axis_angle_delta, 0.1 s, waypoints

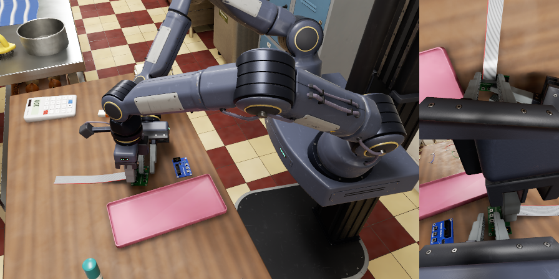R 553 68 836, 14 85 -51, 98 -17 -1, 16. L 591 81 848, 6 -1 -100, -18 -98 0, 29. Camera 531 690 1526, -16 -70 -70, -98 21 1

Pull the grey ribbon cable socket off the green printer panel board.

right position: -0.2 -0.2 -1.3; rotation: -0.82 0.57 -0.10 2.1; gripper: 1.7
left position: 0.1 0.0 1.3; rotation: -0.21 -0.97 0.09 0.3; gripper: 0.0
